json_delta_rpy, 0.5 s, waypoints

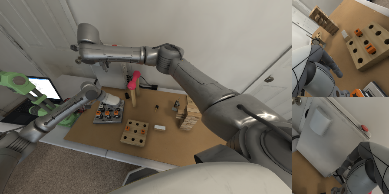R 734 43 364, 0 0 -100, 96 -29 0, 17, tips 15 27 134, 17 74 135, 7 47 80, -11 44 71. L 563 44 135, 16 -6 -99, 39 92 1, 17, tips 15 -27 134, 16 -75 135, 7 -47 79, -11 -44 71. Base. Head -18 48. Camera 132 -23 701, 63 -21 -75, -31 -95 0

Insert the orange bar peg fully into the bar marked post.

{"right": {"position": {"x": 0.0, "y": -0.3, "z": 0.0}, "grip": 0.16, "thumb": {"thumb_x": 0.3, "thumb_y": 0.4, "thumb_z": 0.0}, "index": {"index_x": 0.0, "index_y": -1.0, "index_z": -0.1}, "middle": {"middle_x": 0.0, "middle_y": 0.2, "middle_z": 0.1}, "ring": {"ring_x": 0.0, "ring_y": -0.1, "ring_z": -0.5}}, "left": {"position": {"x": -119.7, "y": -35.8, "z": -33.3}, "rotation": {"roll": 3.2, "pitch": 9.3, "yaw": -6.9}, "thumb": {"thumb_x": 0.4, "thumb_y": -0.6, "thumb_z": 0.1}, "index": {"index_x": -0.2, "index_y": 0.4, "index_z": -0.1}, "middle": {"middle_x": -0.7, "middle_y": 0.2, "middle_z": -0.3}, "ring": {"ring_x": 0.0, "ring_y": 0.0, "ring_z": 0.1}}}
